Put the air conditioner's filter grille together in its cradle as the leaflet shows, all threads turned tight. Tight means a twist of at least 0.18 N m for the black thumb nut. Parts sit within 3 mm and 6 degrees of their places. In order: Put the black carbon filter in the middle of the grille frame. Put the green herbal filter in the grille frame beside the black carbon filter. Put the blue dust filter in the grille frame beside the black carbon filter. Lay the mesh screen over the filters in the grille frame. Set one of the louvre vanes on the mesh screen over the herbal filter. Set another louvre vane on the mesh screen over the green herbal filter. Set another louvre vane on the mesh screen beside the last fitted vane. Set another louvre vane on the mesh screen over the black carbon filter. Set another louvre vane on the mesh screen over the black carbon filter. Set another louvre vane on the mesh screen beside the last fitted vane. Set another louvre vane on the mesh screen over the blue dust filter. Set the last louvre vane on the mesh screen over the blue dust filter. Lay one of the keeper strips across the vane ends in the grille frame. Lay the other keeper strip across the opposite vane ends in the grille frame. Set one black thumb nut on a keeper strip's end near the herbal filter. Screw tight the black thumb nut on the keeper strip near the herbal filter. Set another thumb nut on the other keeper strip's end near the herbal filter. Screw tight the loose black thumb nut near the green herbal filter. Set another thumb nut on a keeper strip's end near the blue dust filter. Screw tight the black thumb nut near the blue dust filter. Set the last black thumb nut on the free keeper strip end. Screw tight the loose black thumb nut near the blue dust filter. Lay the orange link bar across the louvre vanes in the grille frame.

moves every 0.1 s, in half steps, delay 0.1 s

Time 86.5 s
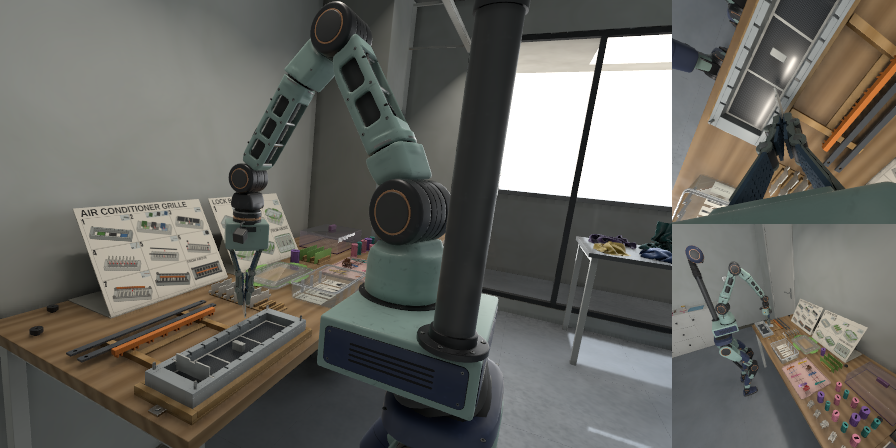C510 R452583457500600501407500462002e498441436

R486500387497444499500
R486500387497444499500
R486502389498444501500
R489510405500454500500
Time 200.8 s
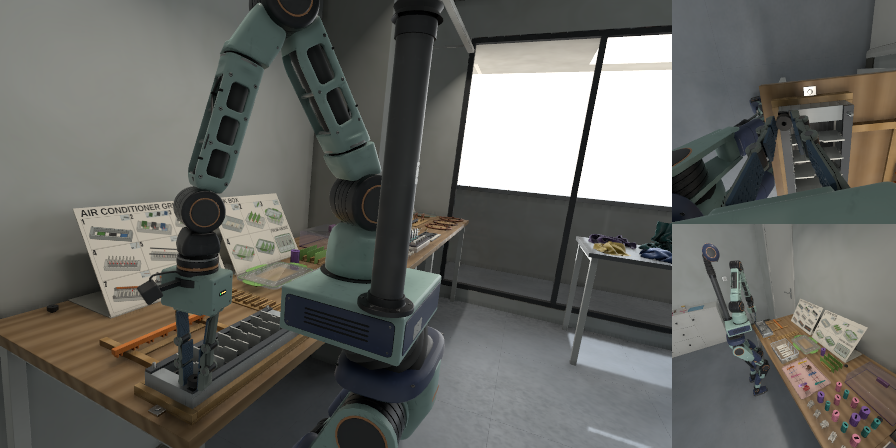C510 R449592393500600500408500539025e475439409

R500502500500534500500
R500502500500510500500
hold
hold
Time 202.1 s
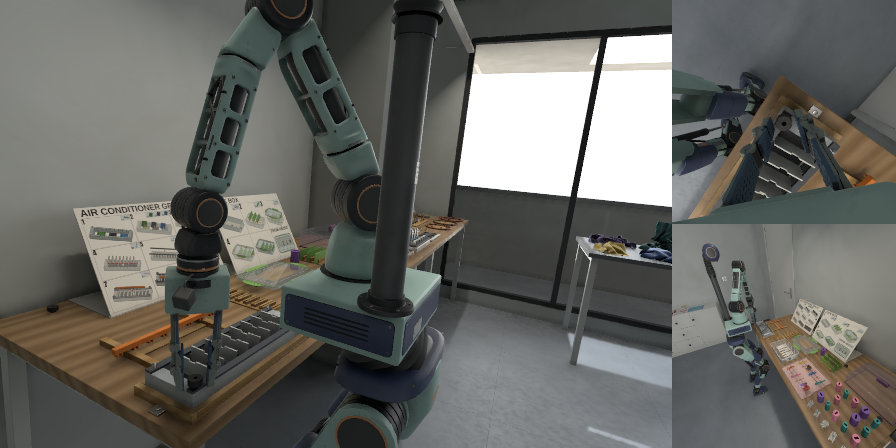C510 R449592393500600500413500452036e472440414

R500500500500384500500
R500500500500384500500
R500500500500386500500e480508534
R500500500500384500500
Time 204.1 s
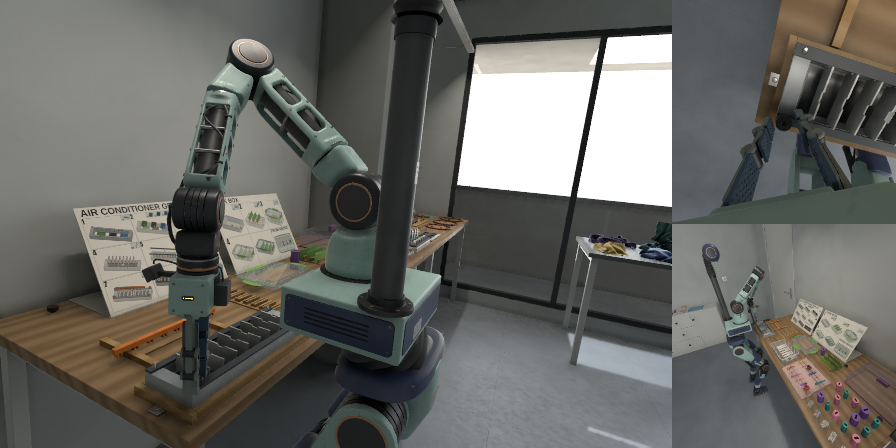C510 R449592393500600500484500599036e452457452

R500500500500464500500
hold
hold
hold
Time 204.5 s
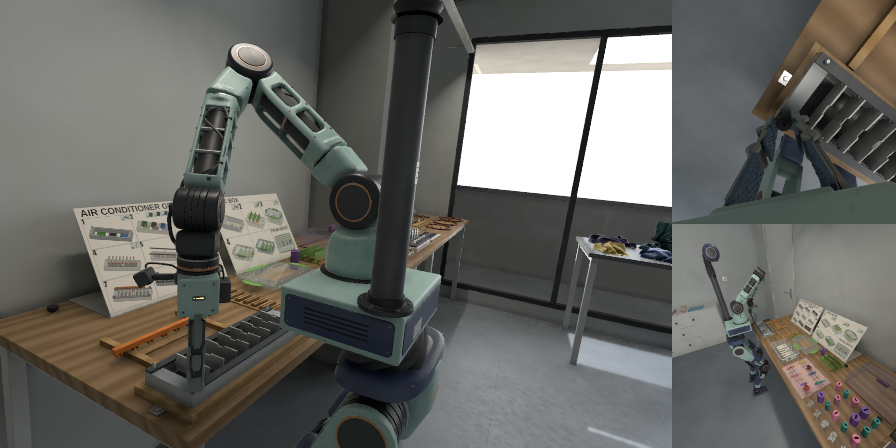C510 R449592393500600500462500592025e451459454

hold
hold
hold
R500500500500522500500e498500501
R500500500500546500500
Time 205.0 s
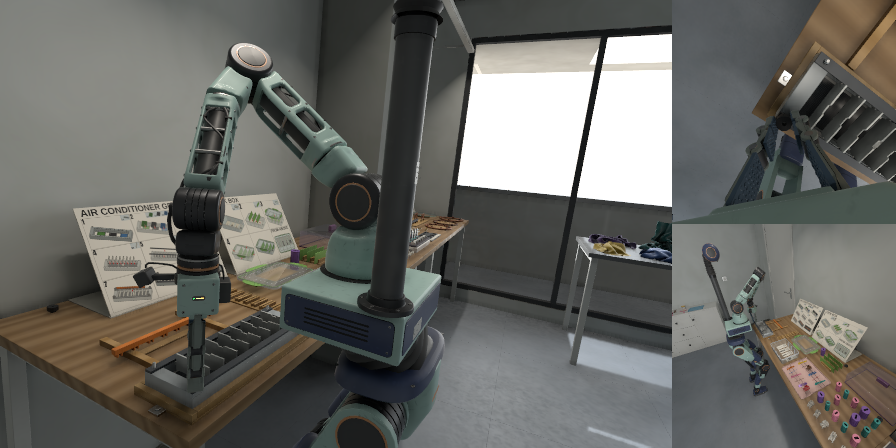C510 R449592393500600500464500593024e451459454

R500500500499572498500
R500500500499592498500
R500500500500602500500
R500500500500604500500
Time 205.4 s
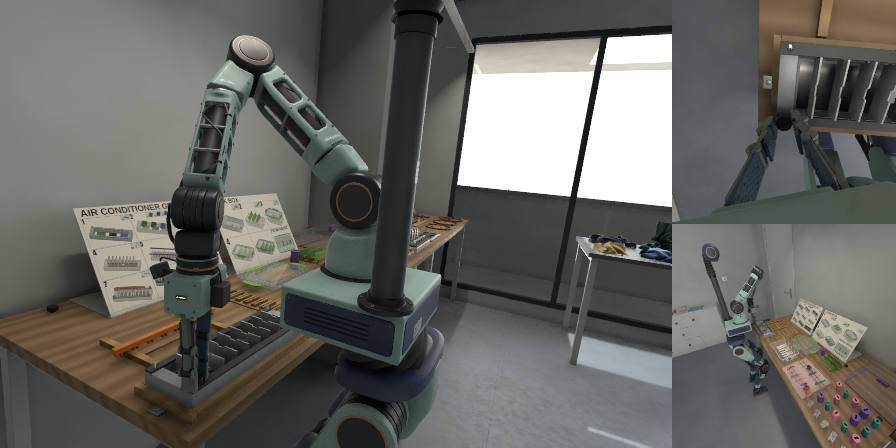C510 R449592393500600500522500598024e452456451

R500500500500604500500e517480473
R500500500500604500500
R500500500500602500500
R500500500500602500500
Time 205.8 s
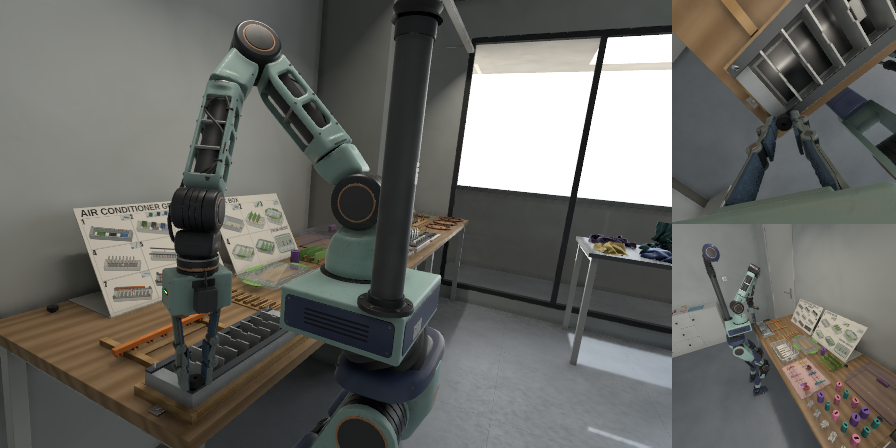C510 R449592393500600500584500554024e456451444

R500500500499604498500
R500500500499606498500
R500500500500604500500e515484468
R500500500500602500500
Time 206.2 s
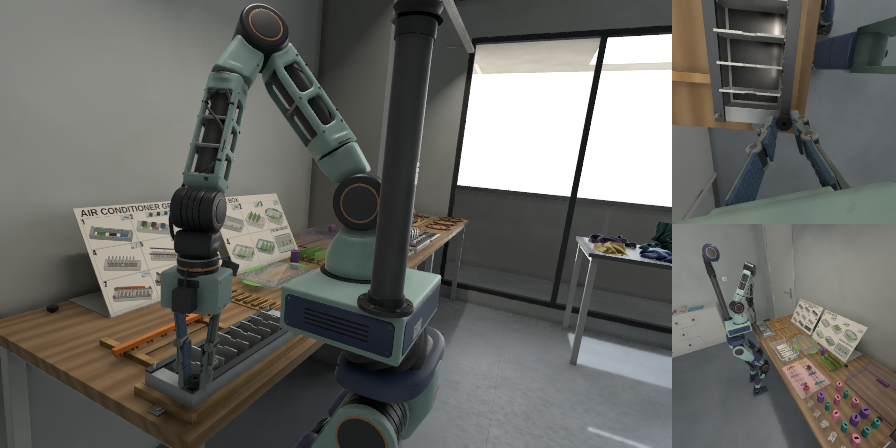C510 R449592393500600500598500478024e460446436

R500500500500598500500
R500502500499588498500
R500502500499576498500
R500502500500558500500
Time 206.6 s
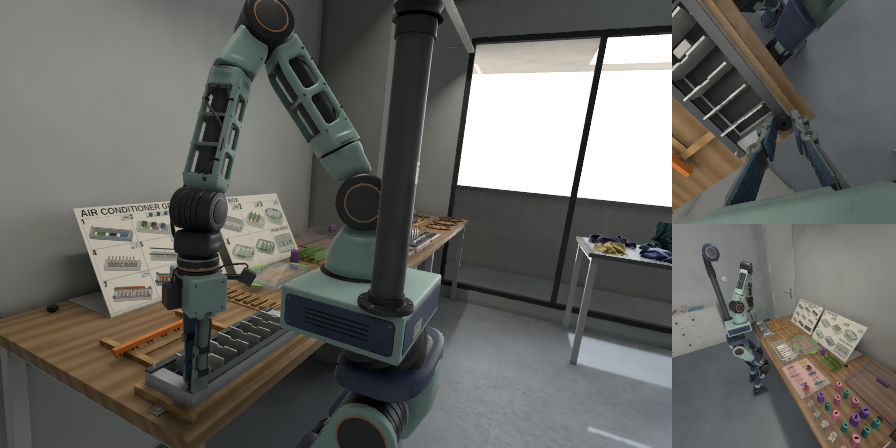C510 R449592393500600500561500421024e463443429

R500502500500534500500
hold
hold
R500500500500502500512
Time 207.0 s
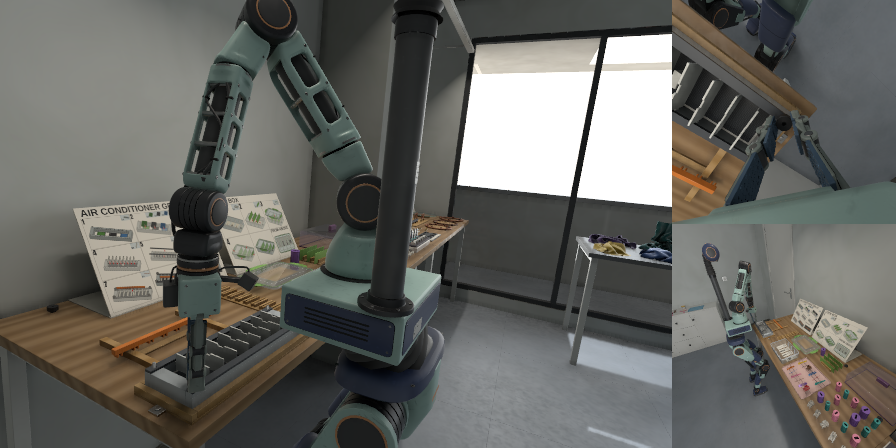C510 R449592393500600500544500410024e465443427

hold
hold
hold
hold
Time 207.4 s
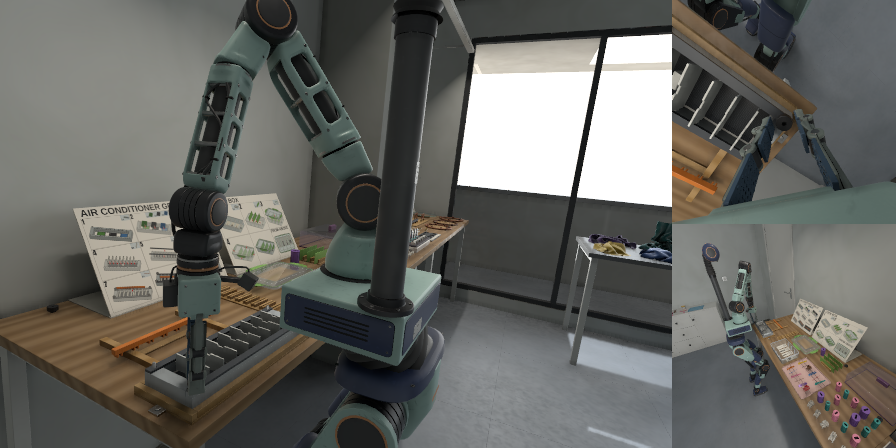C510 R449592393500600500543500410036e465442427

R500488500500502500500
R498476501500504500500
R485470511500506500500
R467472520501508502500
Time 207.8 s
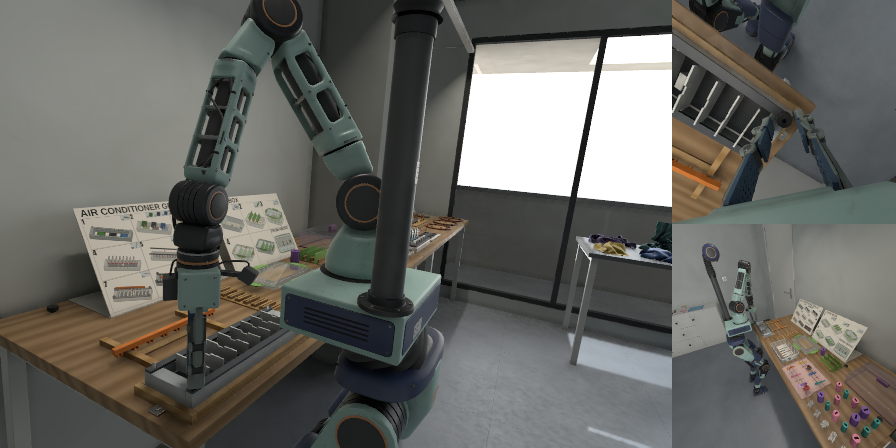C510 R449589393500600500541500409036e467441428

R442484537502512504500
R422496552502514506500
R406500561500516506500
R398500566501518508500e477518544
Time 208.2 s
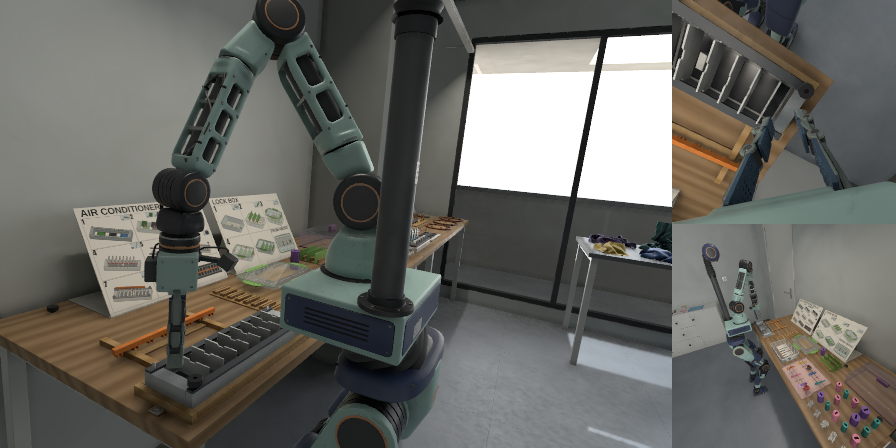C510 R435586402497600501532502405036e468440435

R395500570503520507500e476522540
R391500571503520507500e475524534
R393498570502518510500e475524530
R393498570502518510500
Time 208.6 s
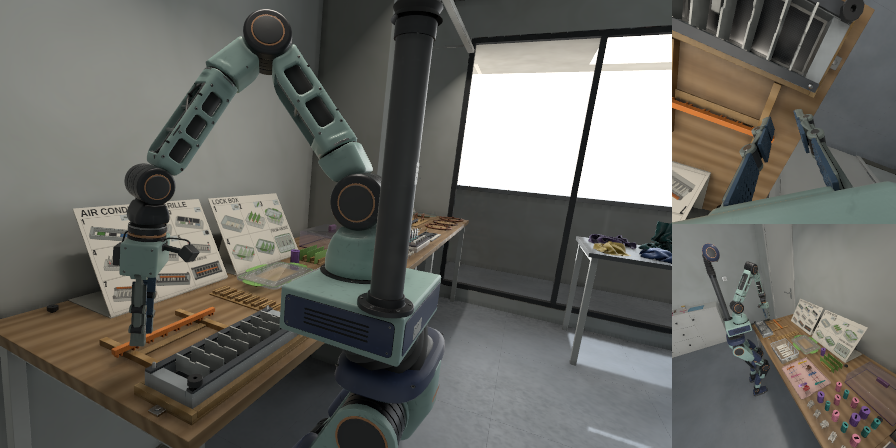C510 R412586418493600503518504402036e463445444

R393500570502518510500
R392500569502518510500
R392500569500518511500
R392500569500518511500
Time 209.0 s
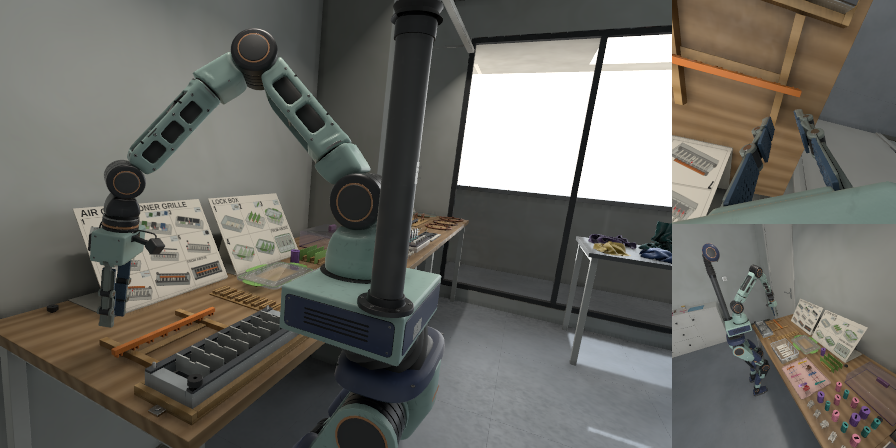C510 R389586433487599505504506400036e456452451

R395500570500518511500e467546529
R394498568500518511500
R394498568500518511500
R391498567500518511500
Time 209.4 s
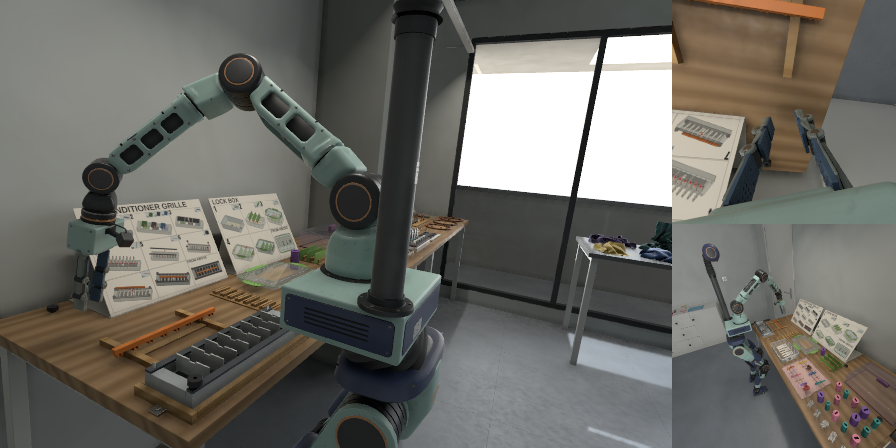C510 R366586449482598507490505401036e449463458

R393500566500518511500
R394500568500518511500
R397502564498518512500
R402506562498518512500
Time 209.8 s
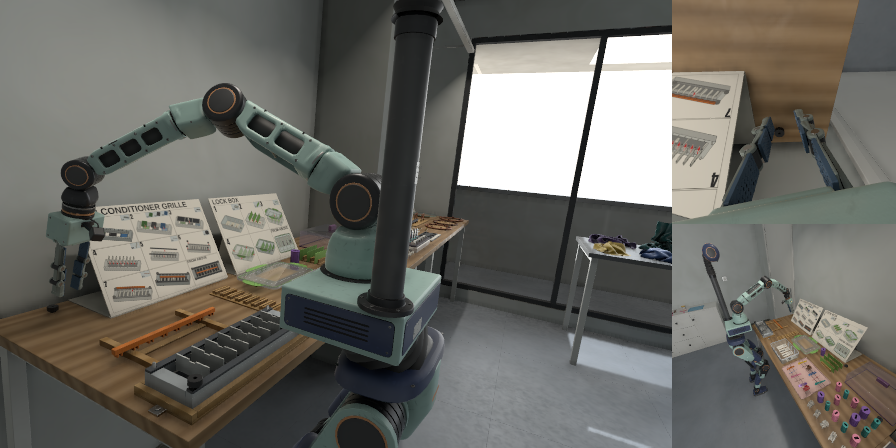C510 R343586465477597509476503403036e440478461

R424528547499516509500
R444546532499516507500
R469548513498512505500
R488534503500506504500
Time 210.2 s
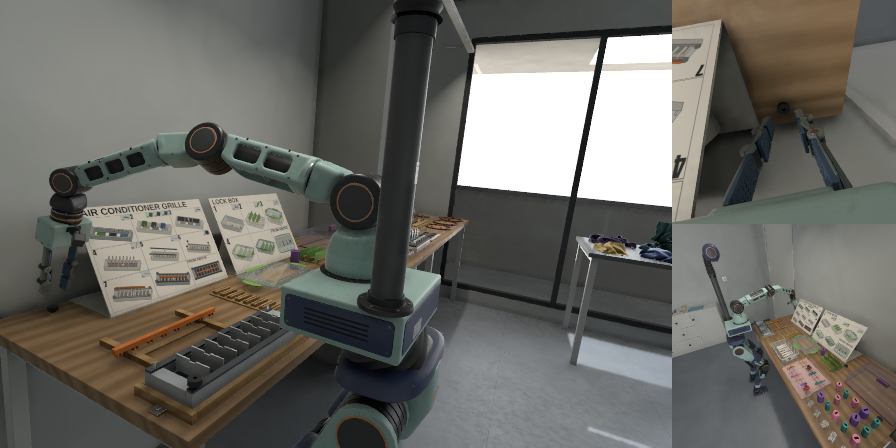C510 R329593474474596510464500407036e432499460

R497516499
hold
hold
hold
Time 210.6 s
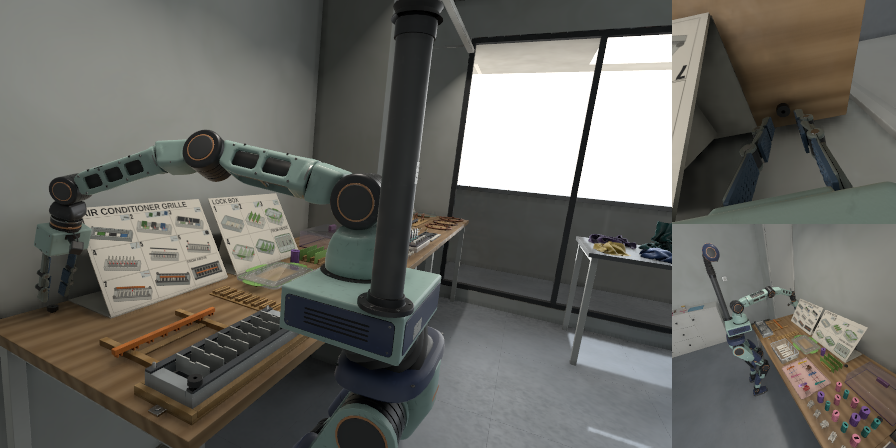C510 R328596474473596511463500407036e431503459

hold
R499506498500504500500
R497512499500508500500
R497524499500512500500
R496532502500514500500
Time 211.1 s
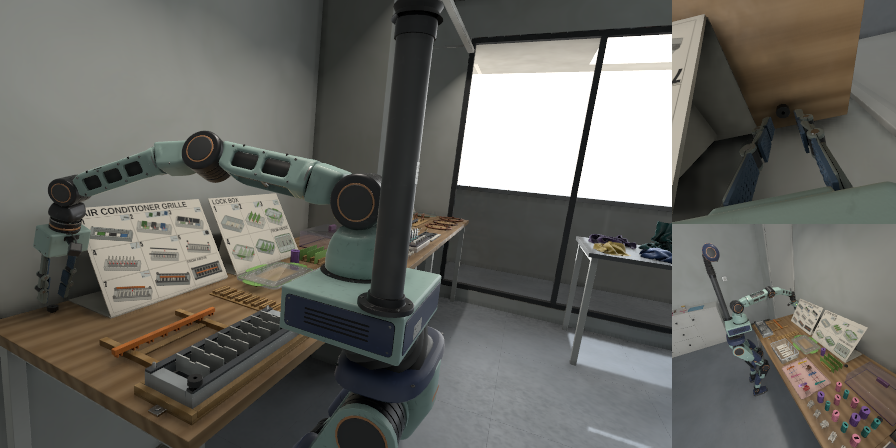C510 R328597474473596512460500408036e430504458

R498532501
R500526500500504500500
R498514501
R498508501
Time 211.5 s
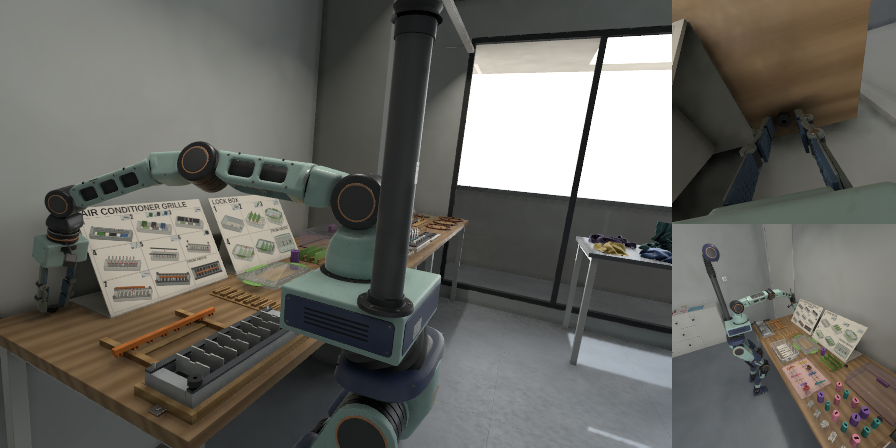C510 R328603474474596513454500411036e429509456

hold
hold
R500500500500500500464
R500500500
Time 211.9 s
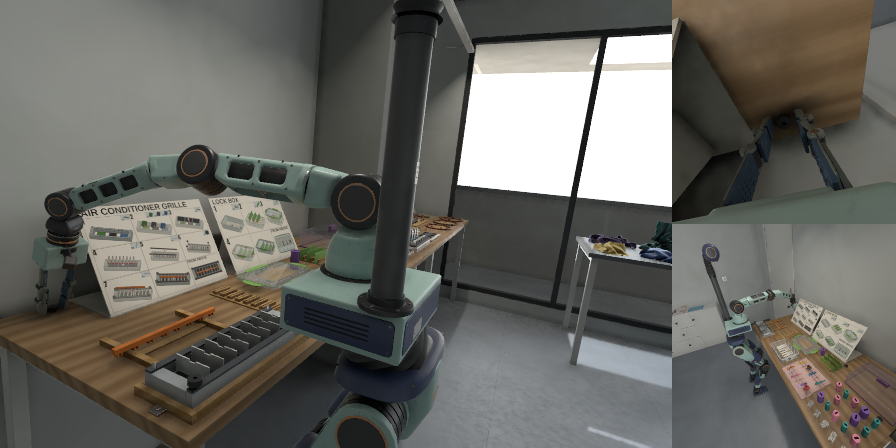C510 R328604475474596513454500411036e429511456

hold
hold
hold
hold
